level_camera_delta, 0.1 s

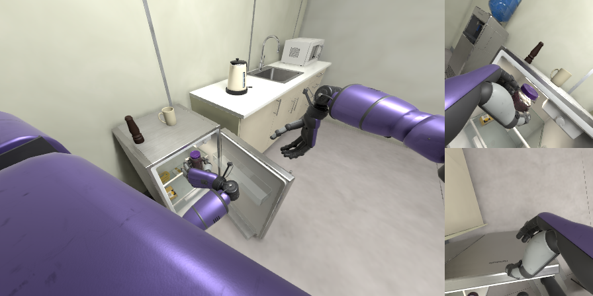R 342 572 685, -76 65 7, 65 76 -2, 102, tips 26 18 218, 37 146 220, 7 146 219, -22 146 213, -48 150 191. L -181 720 685, -27 24 93, 96 11 25, 69, tips 27 -32 217, 37 -127 219, 7 -126 220, -22 -122 213, -48 -126 191. Camera 1508, 0 66 75, 100 1 0

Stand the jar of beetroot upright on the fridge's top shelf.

R500515500500500500501i500500500m500500500r500500500l501500500 L500514499500500500485t503463493i499519496m501512497r501504499l500500500
